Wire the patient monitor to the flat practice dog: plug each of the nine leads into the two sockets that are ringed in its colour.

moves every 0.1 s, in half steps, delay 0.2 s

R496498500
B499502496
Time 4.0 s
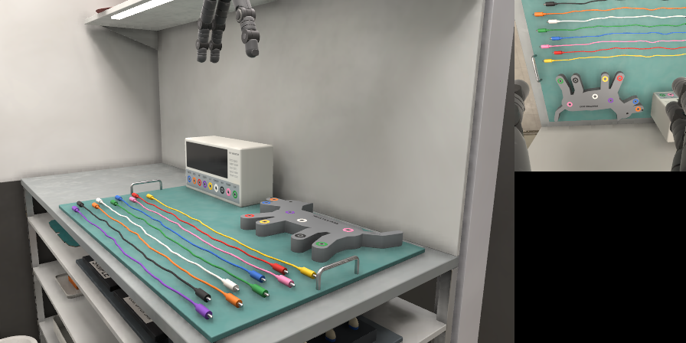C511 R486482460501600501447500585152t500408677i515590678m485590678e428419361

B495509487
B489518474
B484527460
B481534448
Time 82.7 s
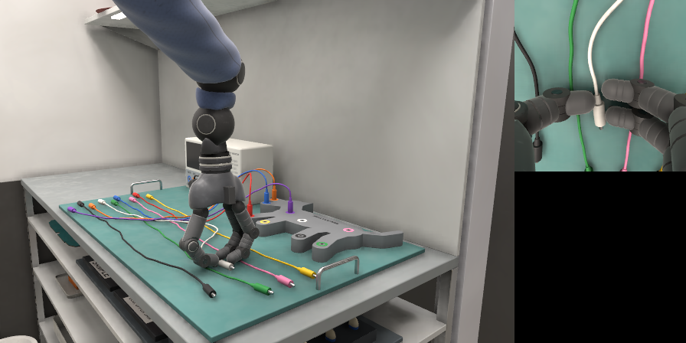C511 R484583435505600494578500562015t500480660i515515660m485519660e450450348

R510484488
R510478486
R508470490
R502466500
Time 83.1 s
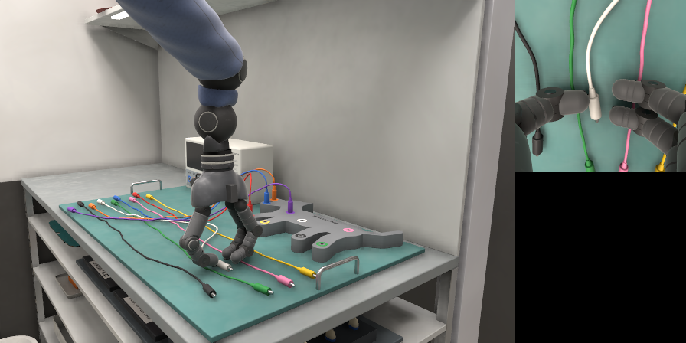C511 R486581433505600494578500562021t500477659i515521660m485520660e450448345

R494468510
R486478518498500498500
R482490520
R486504516
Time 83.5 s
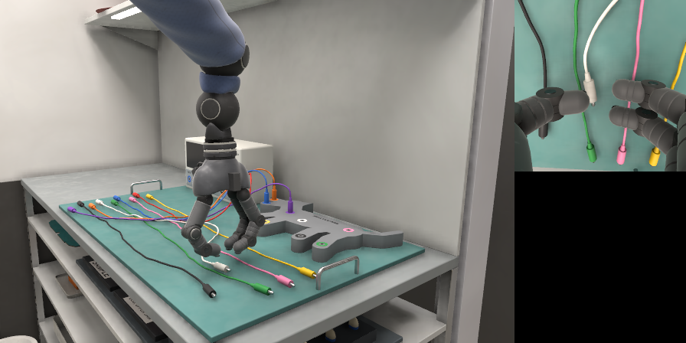C511 R486575433505600494578500562020t500478659i515521660m485520660e450445345

R494512506e500506510
R498510502
hold
hold
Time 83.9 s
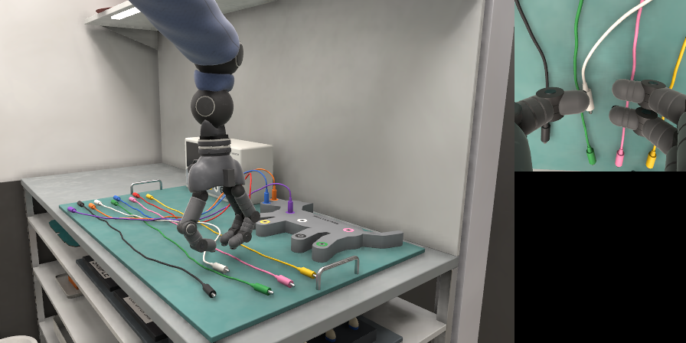C511 R484576435505600493578500562020t500478659i515521660m485520660e451446347

hold
hold
hold
hold
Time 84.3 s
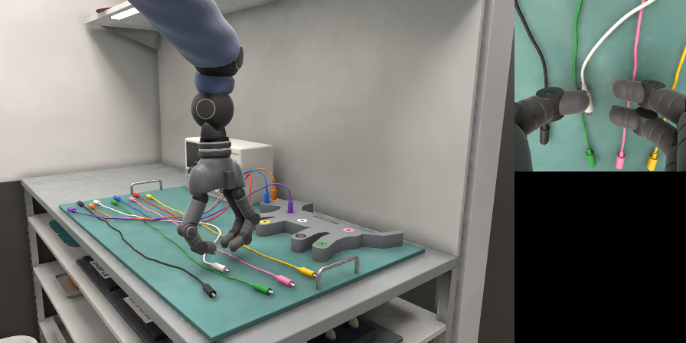C511 R484576435505600493578500562020t500478659i515521660m485520660e451446347

hold
hold
R490502490500488500500
R484506478500478500500
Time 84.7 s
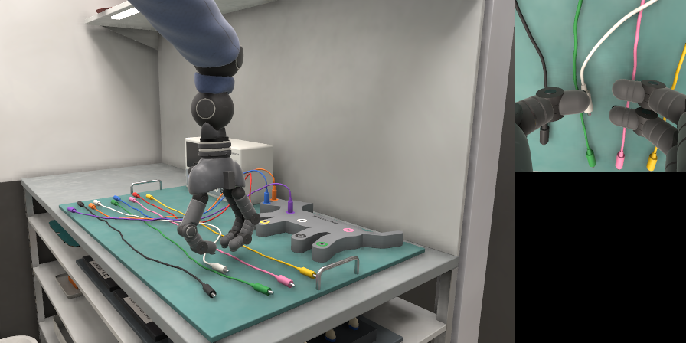C511 R484576435505600493578500562020t500478659i515521660m485520660e451446347

R486512476500476500500
R490518482500478502500
R494522494500486502500
R498520502
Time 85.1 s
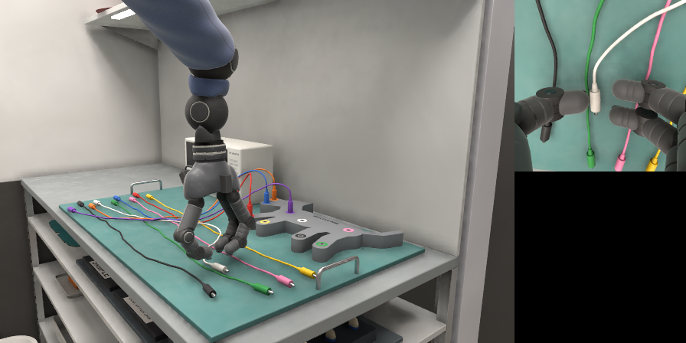C511 R482578431506600494569500573020t500478659i515521660m485520660e450446342

R498518504
R498512502
hold
hold
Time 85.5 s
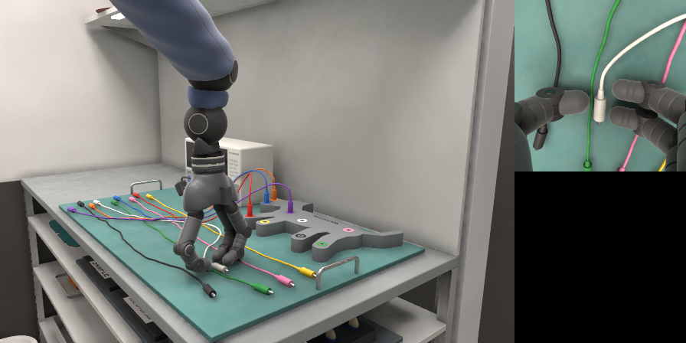C511 R482583431505600495566501575020t500478659i515521660m485520660e450448343

R498500500i500500501
hold
hold
hold
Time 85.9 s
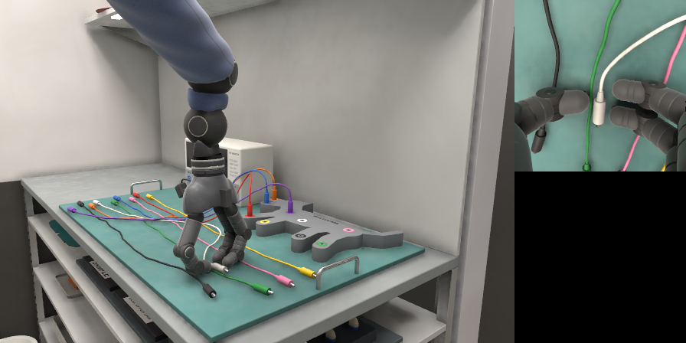C511 R482583431505600495566500575020t500478659i515521659m485520660e450449343

Rt500502500i500499501m500498500
Rt500505500i500496501m500495500
Rt500505500
Rt500504500i500495501m500495500
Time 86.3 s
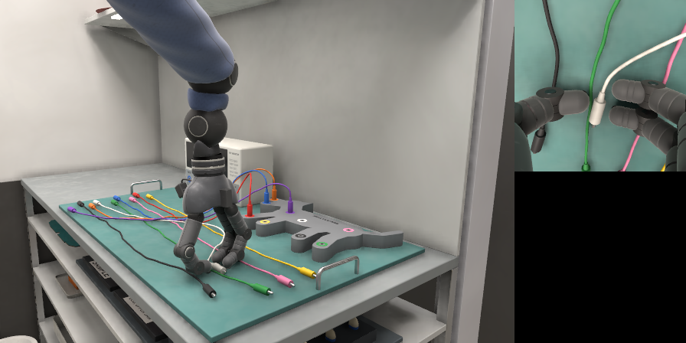C511 R482583431505600495566500575019t500478659i515520659m485520660e450449343

Rt500503500i500495500m500495500
Rt500503500i500495500m500495500
Rt500503500i500495500m500495500
Rt500504500i500496501m500500499
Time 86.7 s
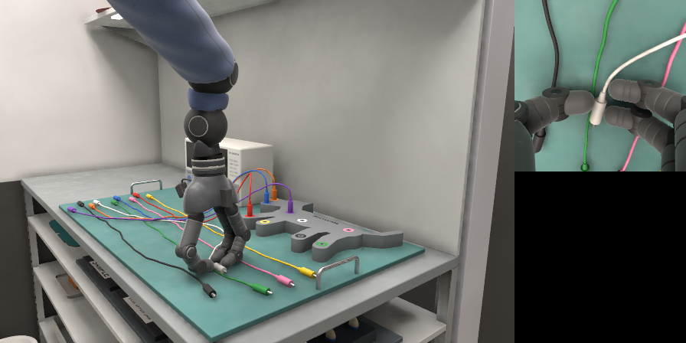C511 R482583431505600495566500575009t500483659i515516660m485514660e450449343

Rt500499500i500495501m500501500
Ri500495500
Ri500494500
Ri500494500
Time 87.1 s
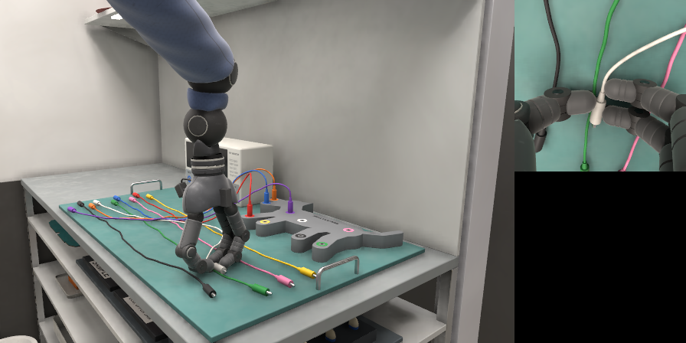C511 R482583431505600495566500575007t500484659i515512660m485514660e450448343

hold
Ri500495500
Ri500494500
Rt500506497i500496498m500495498
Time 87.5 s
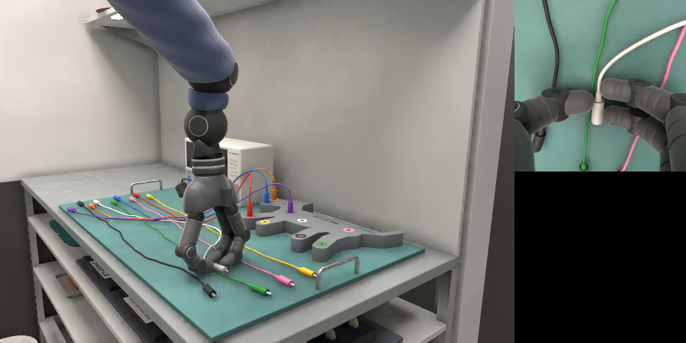C511 R482583431505600495566500575006t500482659i515508660m485514661e450448343

Rt500514492i500491494m500489494
Rt500521487i500486490m500484490
Rm500484491
Ri500486491
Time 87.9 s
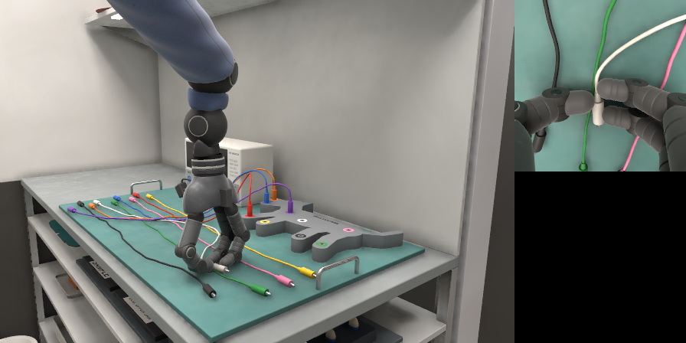C511 R482583430505600495566500575002t500484658i515505659m485512660e450449343

Rt500519488
hold
hold
hold
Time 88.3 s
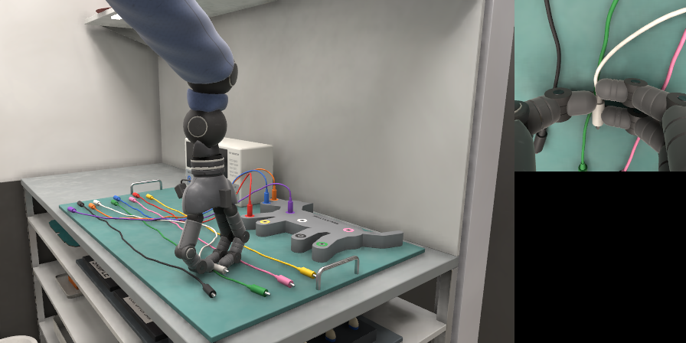C511 R481583430505600495566500575001t500485658i515505659m485512659e450449343

hold
hold
hold
hold
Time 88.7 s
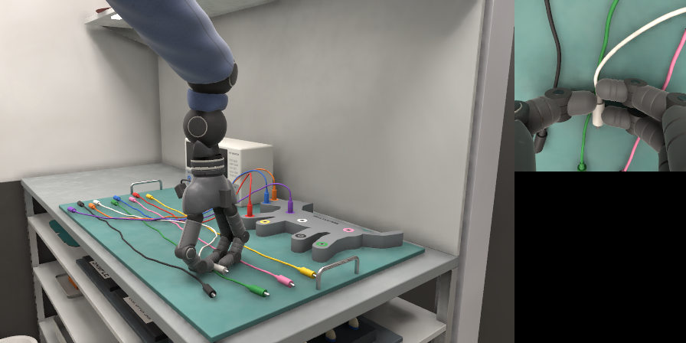C511 R481583430505600495566501575001t500485658i515505659m485512660e450449343

hold
hold
hold
R500492504
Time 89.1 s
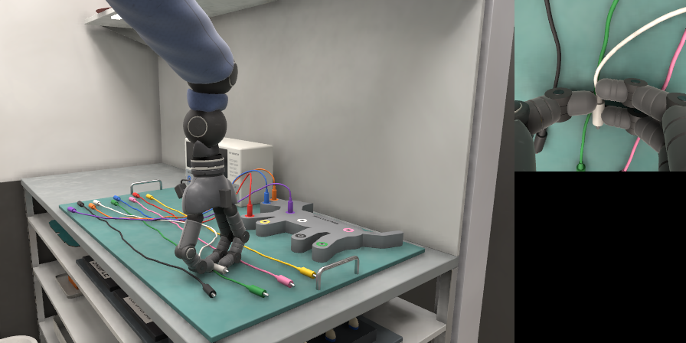C511 R481583430505600495566501575001t500485658i515505659m485512660e450449343

R500482504502500498500
R504466508508506500500t500517489i500487492e500484478
R510450514516512502500t500514491i500489494m500487493e495484458
R522434524528520502500e489490432
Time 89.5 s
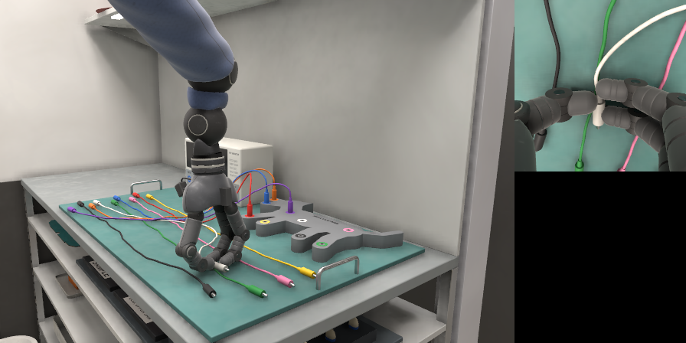C511 R482581431506600496566499575000t500486658i515505659m485512660e450447341

R531428532542528503500e478506406
R539428539552534505500
R545428545558538505500t500516490i500487492m500485492
R547442551560538503500t500518489i500486491m500484491
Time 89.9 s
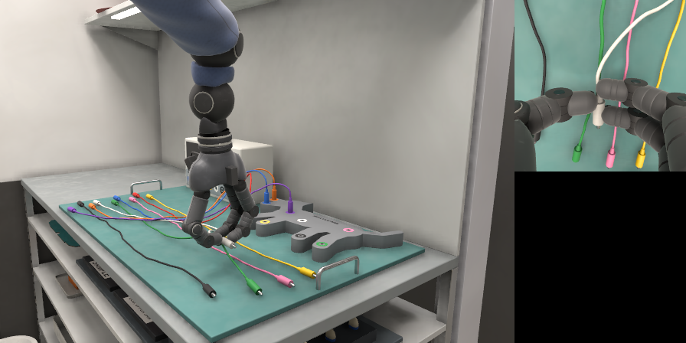C511 R487568437505598518578484561001t500486658i515505660m485512660e446447323

R553454559562540503500t500519488i500485491m500483491e451584419
R559474565562540505500
R563488571562540505500
R563498573562540503500
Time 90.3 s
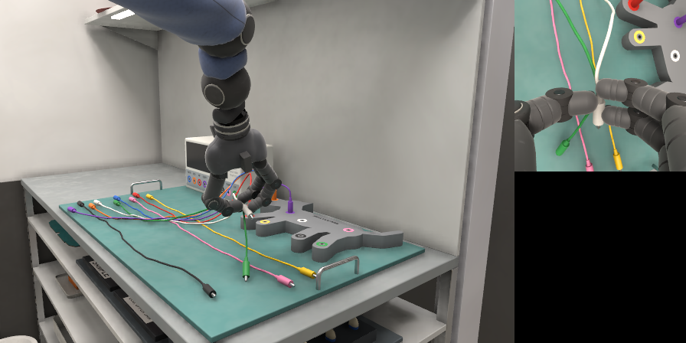C511 R498556449513583554591469527000t500486658i515505660m485512660e437462308

R565502575562542501500e442640507
R565506575562542501500e440642527
R561506575562542501500e439644549
R555516569562542503500
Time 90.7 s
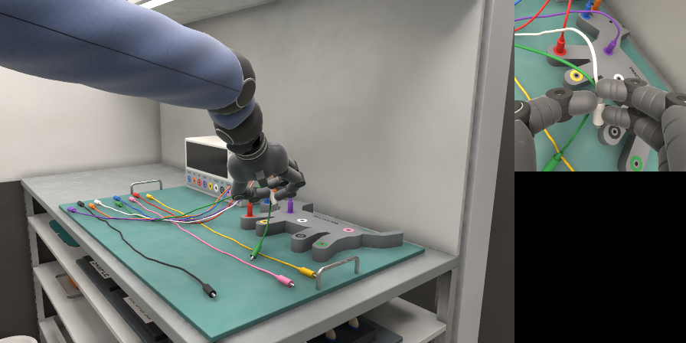C511 R513555464529555578594469487000t500486658i515504660m485512661e426488309

R547522561562542503500
R535528545556540501500
R521532532548536501500e425614585
R510526518534526499500e445578567
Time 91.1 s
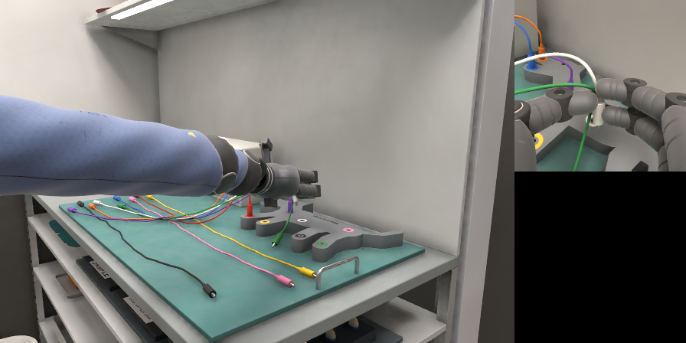C511 R525558478551522583586486451000t500486658i515504660m485512661e412517324

R502518512522518500500
R500510506
hold
R498500504502502498500t500518488i500486491
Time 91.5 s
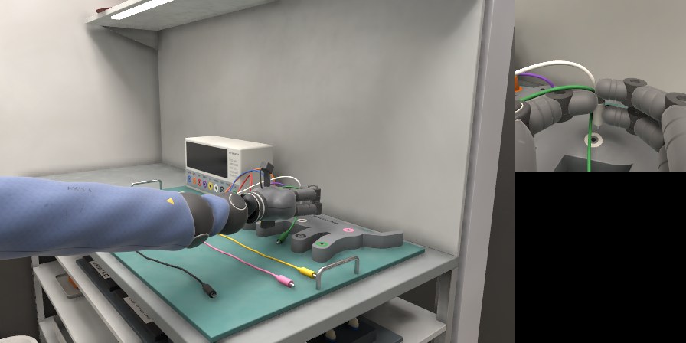C511 R528562481563506577578499437000t500486659i515504660m485512661e404528333

Rt500515491i500489493m500486493
Rt500514492
hold
R498498502500500502500
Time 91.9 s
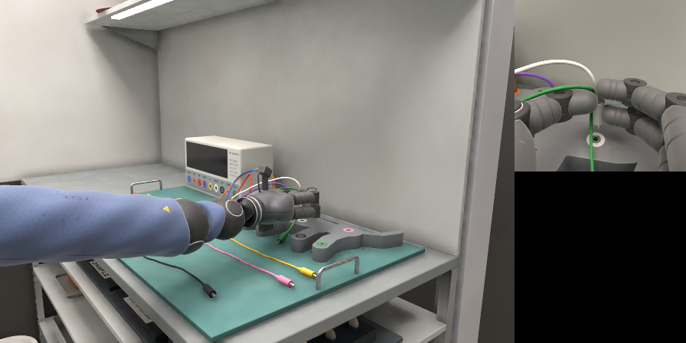C511 R528563481564504577577499436000t500486659i515504660m485512661e403529334

R500504502500500506500
R500510504498500508500
R500514504498500510500
R498516504500500508500
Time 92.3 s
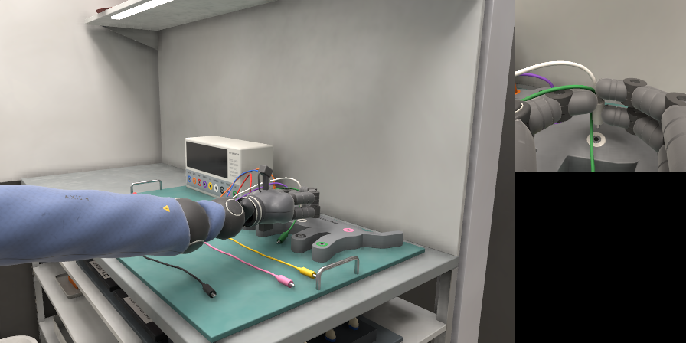C511 R528564481564506577577501436000t500486659i515504660m485512661e403529334

R498516502500500504500
R498514502
R498514502
R498516502
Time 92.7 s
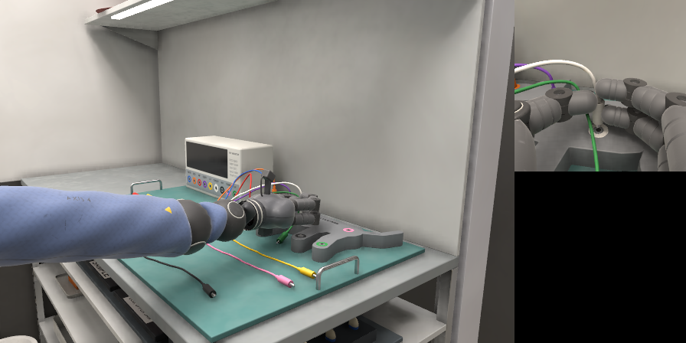C511 R528567481564509577577505436000t500486659i515504660m485512661e403529336

R498518502t500517489i500488492m500485491
R498520502t500518488i500486491m500483490
R498520502t500520486i500485490m500482489
hold
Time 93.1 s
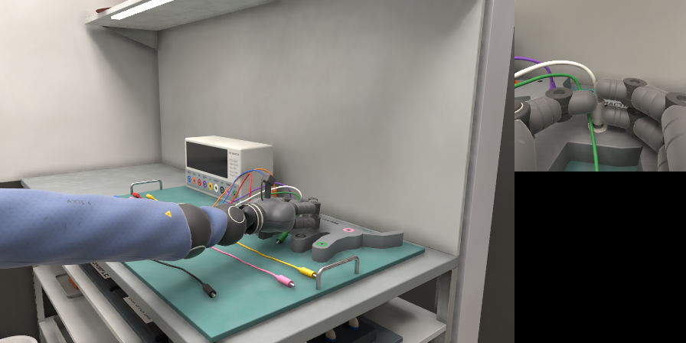C511 R528569481563508577577504436000t500486659i515504660m485512661e403530337

R496514500t500520487
R496510500e504496498
Re504496498
hold
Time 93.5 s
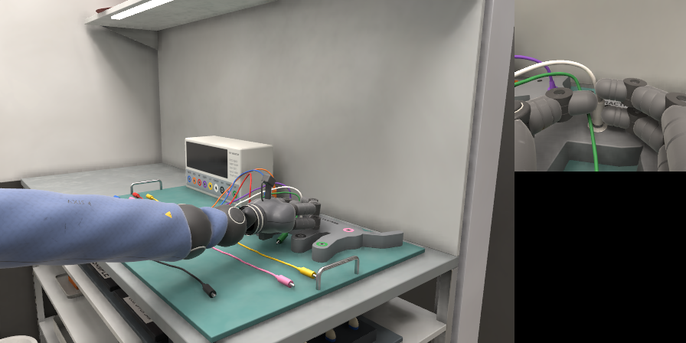C511 R528569481564509577577505436000t500486659i515504660m485512661e403530337

R496508502
hold
R496510502
R496516502
R496524502
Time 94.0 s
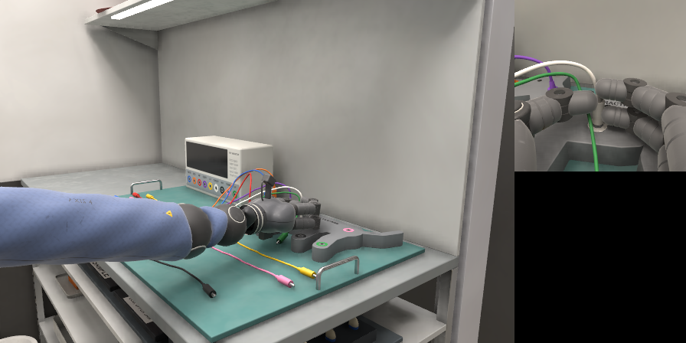C511 R528569481564509577577505436000t500486659i515504660m485512661e404529336

R496522502
hold
R498510502
R498504502
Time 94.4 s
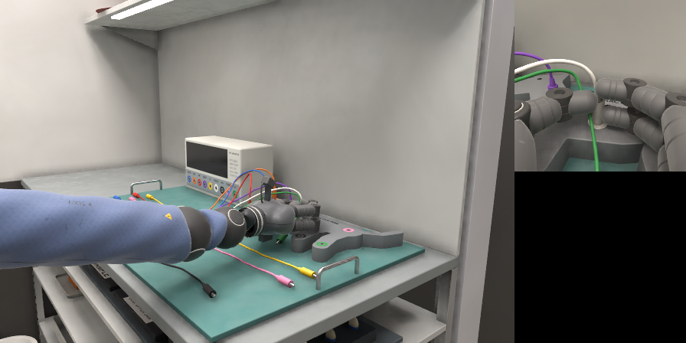C511 R528570481564508577577504436000t500486659i515504660m485512661e403530337

R498502502
hold
hold
R498496502
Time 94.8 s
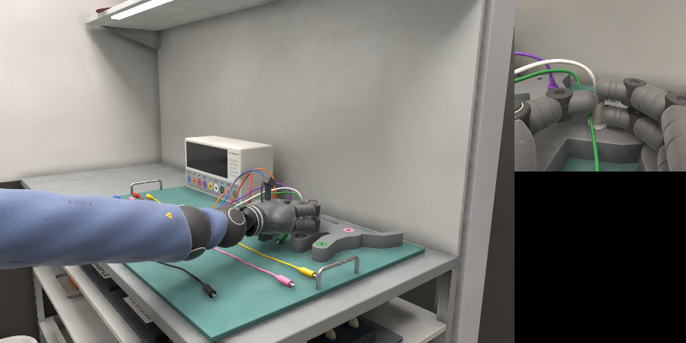C511 R528570481563509577577504436000t500486659i515504660m485512661e403530336

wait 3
R498498502t500519487i500486491m500483490
R498500502t500510493i500496495m500491494
R498502504t500498499i500510499m500503498
Rt500492501i500514500m500508499
